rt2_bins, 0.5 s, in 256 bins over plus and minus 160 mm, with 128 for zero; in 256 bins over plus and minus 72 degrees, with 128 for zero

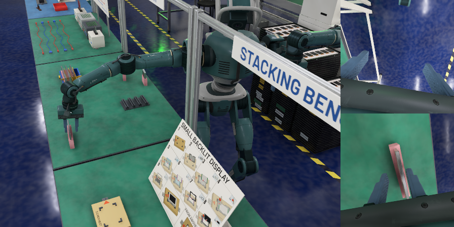R 249 -816 76, 2 -13 -99, 19 -97 13, 36. L 395 132 312, 0 0 -100, 0 100 0, 110. Base. Camera 1506 -521 960, -83 11 -55, 14 99 0

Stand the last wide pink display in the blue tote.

0 128 128 127 128 128 128 254 128 128 128 128 128 128 0 128 128 128
